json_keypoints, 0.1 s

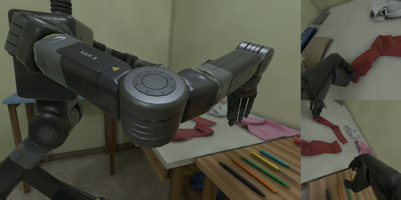R 569 -180 942, 0 0 -100, 53 85 0, 37, tips 15 21 124, 21 73 125, 4 73 125, -12 73 122, -28 75 109. L 424 245 841, -2 -20 -98, -34 -92 19, 0, tips 13 -46 121, 21 -45 124, 2 -49 126, -13 -47 122, -27 -49 109. Base. Camera 235 -663 1139, 13 96 -26, 99 -12 4
{"right": {"points": [569.6, -180.2, 1062.0, 554.3, -204.2, 942.0, 584.5, -155.8, 942.0], "thumb": [15.3, 20.8, 124.1], "index": [21.0, 72.9, 124.9], "middle": [4.0, 72.6, 124.8], "ring": [-12.3, 72.8, 121.6], "little": [-27.5, 75.1, 109.0]}, "left": {"points": [426.5, 269.0, 958.6, 420.3, 236.0, 843.0, 427.0, 254.4, 839.1], "thumb": [12.6, -45.5, 120.7], "index": [21.1, -45.5, 124.0], "middle": [2.2, -48.6, 126.2], "ring": [-12.5, -46.9, 121.9], "little": [-27.2, -48.8, 109.4]}, "base": [0.0, 0.0, 0.000]}

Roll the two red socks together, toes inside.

{"right": {"points": [569.7, -180.4, 1062.2, 554.4, -204.4, 942.1, 584.6, -155.9, 942.2], "thumb": [15.3, 20.9, 124.1], "index": [21.0, 73.0, 124.9], "middle": [4.4, 71.8, 124.6], "ring": [-12.0, 72.3, 121.2], "little": [-27.3, 75.5, 109.4]}, "left": {"points": [428.6, 283.1, 966.4, 421.8, 238.6, 854.7, 428.5, 256.5, 848.9], "thumb": [19.1, -66.3, 109.3], "index": [19.0, -30.5, 116.3], "middle": [4.8, -38.2, 120.4], "little": [-27.2, -48.7, 109.4]}, "base": [-0.2, 0.1, 0.000]}
